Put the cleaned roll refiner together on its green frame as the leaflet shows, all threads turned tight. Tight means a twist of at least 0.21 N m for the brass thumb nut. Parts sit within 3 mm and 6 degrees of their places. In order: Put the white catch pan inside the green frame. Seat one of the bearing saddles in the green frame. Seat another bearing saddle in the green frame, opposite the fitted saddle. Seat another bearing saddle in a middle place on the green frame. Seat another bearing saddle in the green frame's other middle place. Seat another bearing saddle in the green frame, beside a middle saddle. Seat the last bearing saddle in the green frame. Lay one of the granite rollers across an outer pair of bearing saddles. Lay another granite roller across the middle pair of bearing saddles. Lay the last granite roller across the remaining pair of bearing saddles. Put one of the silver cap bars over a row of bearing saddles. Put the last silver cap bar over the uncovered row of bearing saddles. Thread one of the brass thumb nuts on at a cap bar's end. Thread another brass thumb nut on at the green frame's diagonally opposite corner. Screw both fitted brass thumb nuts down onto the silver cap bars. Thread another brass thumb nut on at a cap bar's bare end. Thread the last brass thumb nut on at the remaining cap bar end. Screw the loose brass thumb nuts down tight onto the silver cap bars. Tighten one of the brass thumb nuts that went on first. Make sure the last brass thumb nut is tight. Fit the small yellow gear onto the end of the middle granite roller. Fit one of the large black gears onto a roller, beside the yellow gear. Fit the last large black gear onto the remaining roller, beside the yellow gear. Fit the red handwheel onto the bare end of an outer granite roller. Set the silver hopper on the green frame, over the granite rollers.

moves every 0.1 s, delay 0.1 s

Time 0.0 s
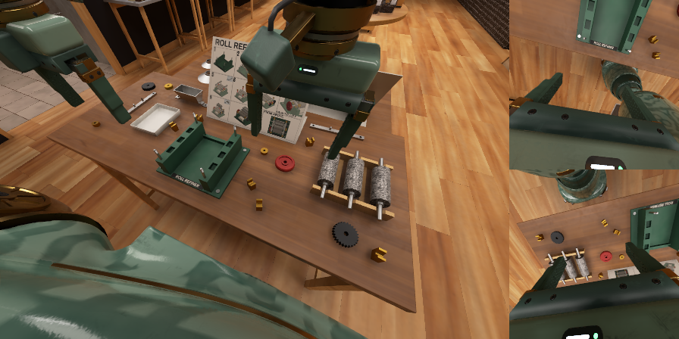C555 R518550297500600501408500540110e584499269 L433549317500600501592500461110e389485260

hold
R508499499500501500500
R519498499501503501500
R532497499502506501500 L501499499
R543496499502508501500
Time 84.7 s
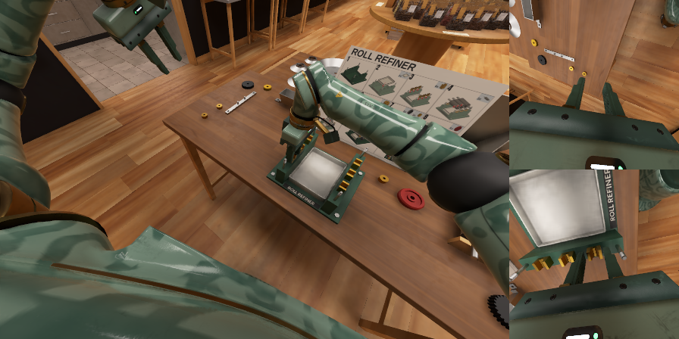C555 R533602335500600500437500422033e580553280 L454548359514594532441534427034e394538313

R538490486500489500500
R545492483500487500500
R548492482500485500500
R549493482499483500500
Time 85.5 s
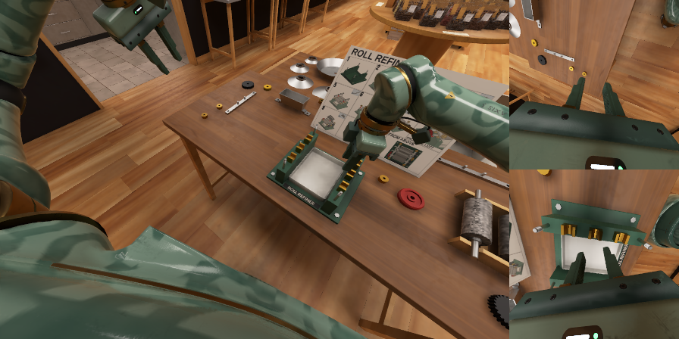C555 R570596322500600500474500403033e612546263 L454548359514594532441534427034e394538313

R549499482500480500500
R549499482500479500500
R549500482500478500500
R549500482500479499500
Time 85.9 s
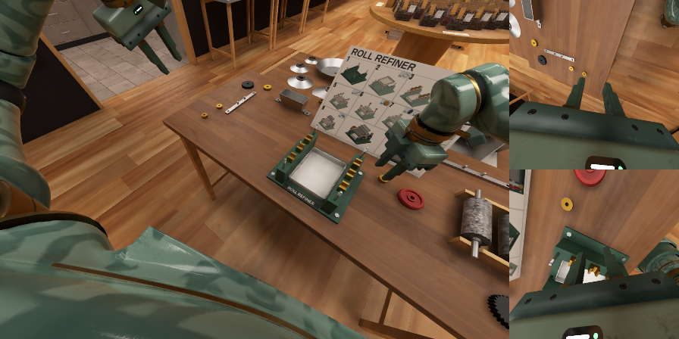C555 R592595314499600500505500400033e623543249 L454548359514594532441534427034e394538313

R549499482500479499500
R549499482499479500500
R549499483500480500500
R549500483500480500500
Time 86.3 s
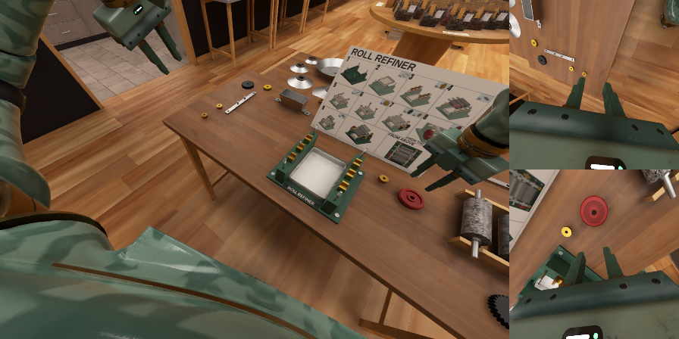C555 R613595306500600500537500407033e630540236 L454548359514594532441534427034e394538313

R549501482500481499500
R548502482500482499500
R548504482500483500500
R547506483500485500500
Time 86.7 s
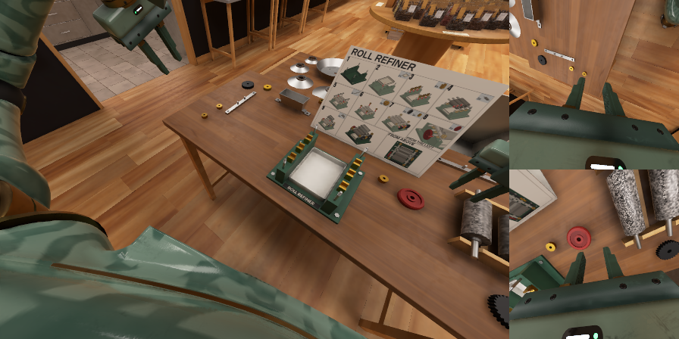C555 R635596298500600500562500421033e633538226 L454548359514594532441534427034e394538313

R544508484500487500500
R535507488500490499500
R524505491500493499500
R513503495
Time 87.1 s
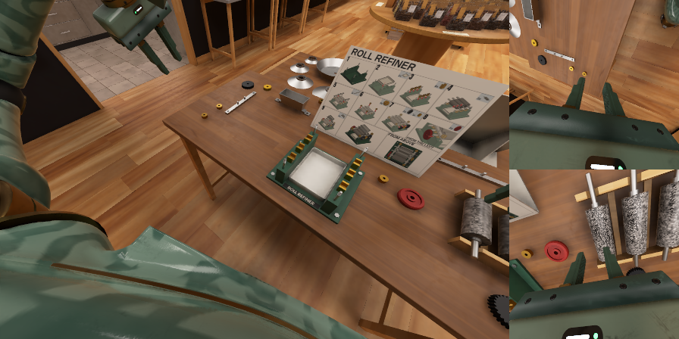C555 R654599292500600500576500435033e634539223 L454548359514594532441534427034e394538313

R506502497500499500500
R502501499
hold
R500499500
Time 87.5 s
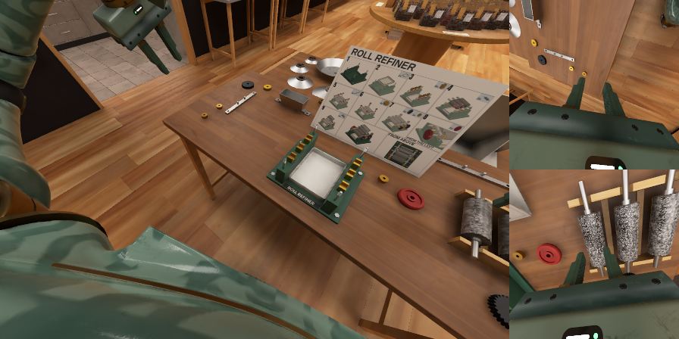C555 R658600290500600500578500438033e634539222 L454548359514594532441534427034e394538313

hold
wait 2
R499512498501500499532
R499526497
R499535497
